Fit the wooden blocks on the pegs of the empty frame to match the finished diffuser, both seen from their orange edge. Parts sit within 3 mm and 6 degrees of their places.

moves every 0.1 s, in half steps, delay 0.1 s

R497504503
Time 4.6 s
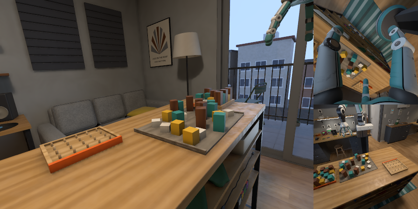C513 R604485362500600500419500442158t500410647i585472647m553573647r447573647l415472647e604374279

R488508507500498500500t500504500i496501500m498497500r502497500l504501500
R469518512500494500500t500507500i493502500m496494500r504494500l507502500
R445532517498490499500t500510500i491503500m494492500r506492500l509503500
R426542524498488499500t500510500i490503500m494491500r506491500l510503500
R414546529500486500500t500509500i490504500m494491500r506491500l510504500
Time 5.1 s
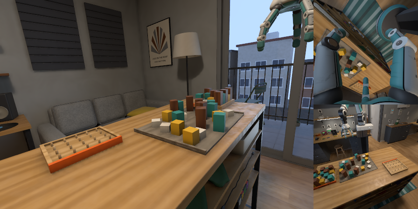C513 R593491365500600499423500436143t500420647i576475647m547564647r453564647l424475647e600377285

R411548528502484501500t500507500i490504500m494491500r506491500l510504500
R416548526501486502500t500505500i490504500m493491500r507491500l510504500
R424542524499486502500t500505500i490503500m493491500r507491500l510503500
R438534521500488500500t500506500i489503500m493491500r507491500l511503500
R449528517500492500500t500507500i489503500m493491500r507491500l511503500
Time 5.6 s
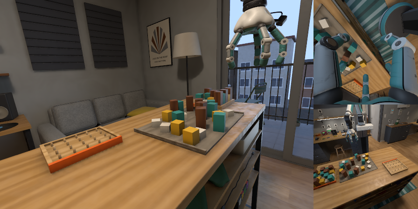C513 R572502371501600500432500427115t500430647i561480647m537551647r463551647l439480647e591385296

R468518511t500508500i489503500m493491500r507491500l511503500
R487508509501498502500t500509500i489504500m493491500r507491500l511504500
Rt500509500i489504500m493490500r507490500l511504500
R499504502500500500500t500509500i489504500m493490500r507490500l511504500
Rt500509500i489504500m493491500r507491500l511504500
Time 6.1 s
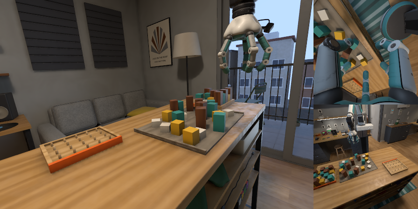C513 R568504372500600500433500425085t500443647i545485647m527538647r473538647l455485647e589386298

Rt500510500i494502500m497495500r503495500l506502500
Rt500511500i495501500m497496500r503496500l505501500
Rt500511500
Rt500502499i496501499m498497499r503497499l504501499
Rt500504498i492503497m495493497r505493497l508503497
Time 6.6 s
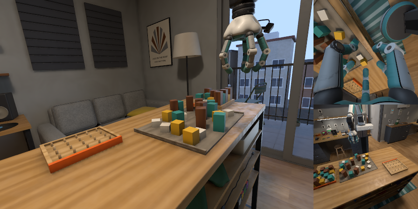C513 R568505372500600500433500425064t500457647i537488647m523531647r477531647l462488647e589386298

Rt500503500i499500500m500500499r500500499l501500500 B502501500
Rt500505499i497501499m498498499r501498499l503501499 B509502500
R498502506t500507499i493502498m496495498r503495498l507502498 B519505500
Rt500501500i503499500m502502501r498502501l497499500 B528508500
Ri504499501l496499501 B536510500
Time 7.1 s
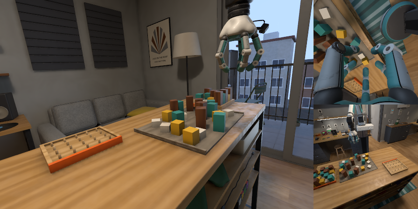C513 R562504377500600500433500425052t500463645i531490645m519526645r481526645l469490645e583387303

Rm504505502 B542511500
Rr498503501 B546512500
B547512499
B547512499
B544512500
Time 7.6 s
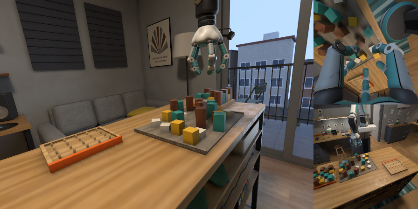C513 R542504394500600500433500426061t500461646i536488646m523531646r477531646l464488646e564386319

B539511500
B533509500
B527506500
B520504499
hold
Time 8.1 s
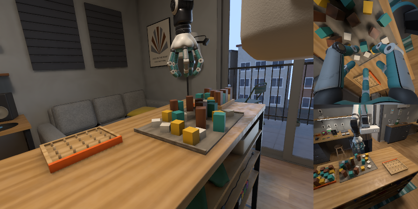C513 R528506407501600499433500425061t500461646i536488646m523531646r477531647l464488646e552384326

hold
hold
hold
hold
hold
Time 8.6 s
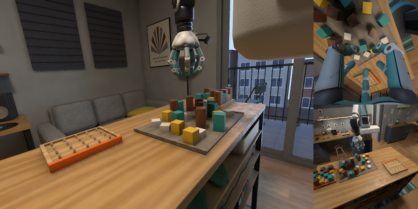C513 R529504405500600500433500426061t500461646i536488646m523531646r477531647l464488646e553383326

hold
hold
R528500510500510500500
R557502525500522500500
R585502539500532500500
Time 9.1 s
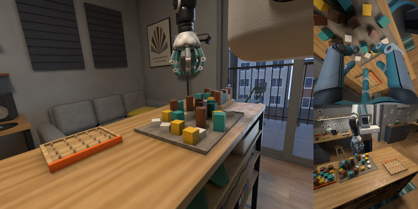C513 R535505408500600500427500431062t500461646i536488646m523531646r477531647l464488646e555384327

R603502546500538500500
R614502551502542501500
R618506553502544501500
R615520550500544500500
R609540548501542498500
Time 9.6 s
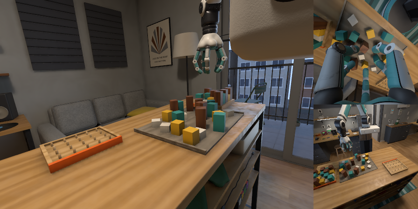C513 R565506422499600500406499465062t500461646i536488646m523531646r477531647l464488646e566390336

R594568542501536498500
R576590534501528498500
R555610524502520499500
R537618517502514501500
R523614509502510501500
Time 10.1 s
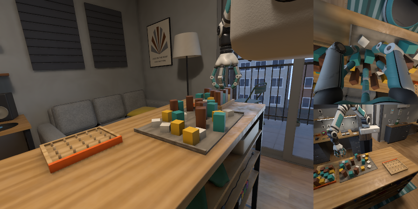C513 R584531431499600499401499489062t500461646i536488646m523531646r477531647l464488646e575407351

R512604503502506499500
R504584499
R501562498
R499532498
R499510498
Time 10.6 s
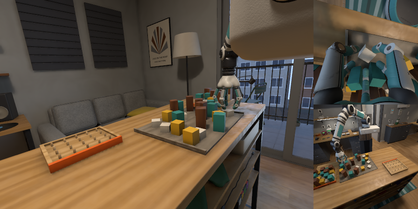C513 R586552432500600500400500492062t500461646i536488646m523531646r477531647l464488646e577420358

hold
hold
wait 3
R499500496
hold
hold
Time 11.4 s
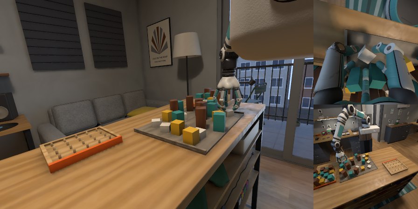C513 R586552431500600500400500491062t500461646i536488646m523531646r477531647l464488646e577420358

hold
R498518499t500502500i497501500m498498500r502497500l503501500
R496534499500502500500t500506500i494502500m496495500r504495500l506502500
R496532499t500509500i491503500m494492500r506492500l509503500
R499522498t500511500i489503500m493491500r507491500l511503500
R501510498t500501500i498501499m498498499r502497499l502501499
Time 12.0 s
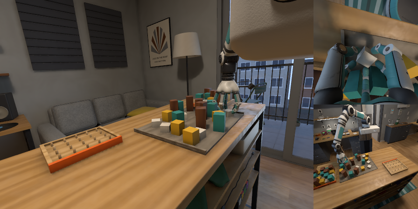C513 R585557432500600500400500492048t500468646i530490646m519526647r481526647l470490646e577424360

Rt500504498i493502497m496494497r505494497l507502497
Rt500506496i488504494m493491494r507490494l511504494
Rt500509496i485505494m492489494r509488494l514504494
R499496498
R499472498i486505494r509493495l510501496
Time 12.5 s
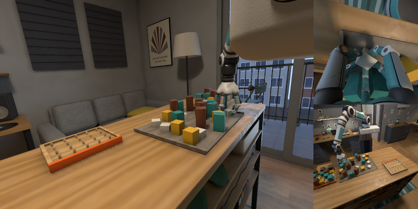C513 R585558432500600500400500492037t500472645i528491646m515521645r483519645l475494644e577424360

R499444498r509495496l510499497
R491412495500498500500r509496496
R476396489i485505493r510496496l510498496
R445404480500496500500l510498496
R413426471498492499500
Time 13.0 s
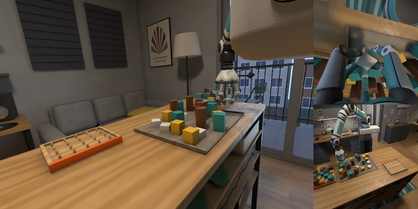C513 R582538431500600501400500491037t500472645i528490646m515521645r483519645l476494645e573408352

R391458467498490499500r510497496l510497496
R381484464500492500500
R380498461499492502500r511497496l510496496
R380500461498490501500
R380502461498490499500
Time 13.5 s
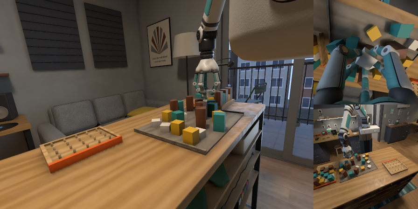C513 R551530421500600500401500483037t500472645i528490646m515521645r484519645l476494644e558400346

R380502461500490500500r511498496l510495496
R379500463499490502500
R379500463499490502500
R380502461499490502500i485506493m493491495l510494496
R379502463499490502500t500508497r512499497l510494497
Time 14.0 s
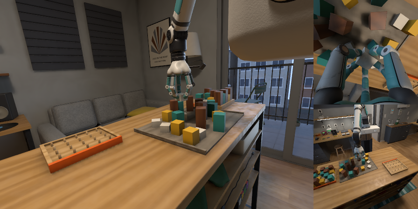C513 R517530411501600499404501473037t500472645i528490646m515521645r484519644l476494644e542399341

R379502463499490502500
R382504462500490500500
R382506462500492500500
R381510464499492502500
R381514464498490501500m493490495r512500497l510493497
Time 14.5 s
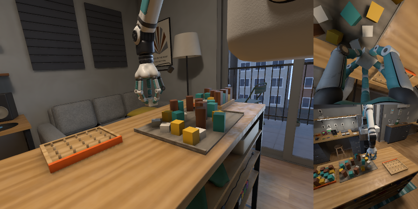C513 R484531401501600499406501465037t500472645i528491646m515521645r484519645l476493645e525405337

R383516464498490501500
R384524463499490502500
R390532464501490502500
R403542470499492502500
R422550475499494502500
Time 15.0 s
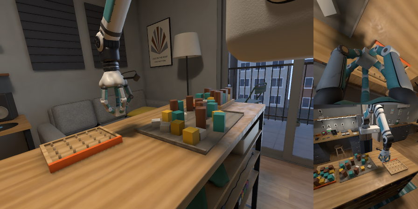C513 R451537392501600499410500456037t500472645i528490646m515521645r484520645l476493645e509419334

R452552484
R479544494501498502500
R494526498
hold
hold
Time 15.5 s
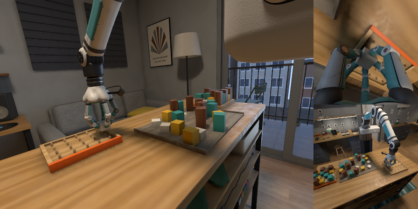C513 R441548389501600499411500454037t500472645i528490646m515521645r484520645l476493645e504428334

hold
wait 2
R504500501
R506500502
hold
hold
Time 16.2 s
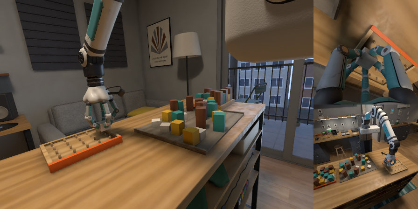C513 R442548389500600499411500454037t500472645i528490646m515521645r484520645l476493645e504428334

hold
R502512499498498499500
R500524500
R502530501
R502528499
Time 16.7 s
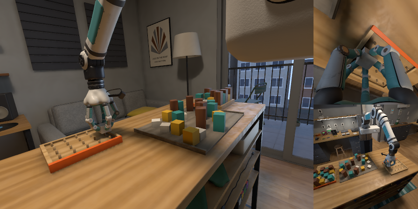C513 R442552389501600498411500454037t500472645i528490646m515521645r484520645l476493645e504431335

R502522499
R502520499
hold
hold
Ri484506492r511500497l509493497
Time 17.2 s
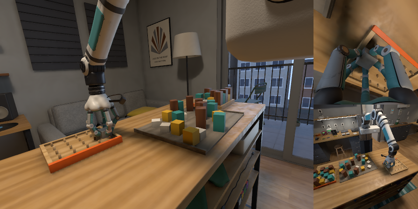C513 R442555389501600498411500454037t500472645i529490646m516521645r484520645l475493645e503434335

hold
Rt500506498i488504495m495492496r508500498l506496498
Rt500502500i496501499m498497499r503500500l502498500
Rt500499500i500500501m500501500r500501500l499500500
R504500499i501500500r500501500
Rt500499500m500501500r500501500l499499500
R502500501t500499500i501500500m501500500r500501500
R502492501t500497500i502499500m502502500r499503500l497498500
R508468502t500492500i507498499m506507500r495509500l491496500
R517440507t500492501i507498500m505508501r495510501l491496501
R543422518500502500500i505498500l492497501
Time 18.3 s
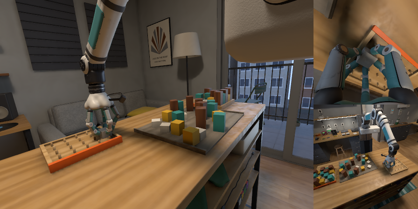C513 R442551390501600498411500454050t500466645i533489646m519526645r481525645l470491645e505428335

R570416531500504500500t500497501l495498501
R596430544500504500500
R610450552500506500500m501501500r499501500
R615470556500506500500
R617482556500506500500
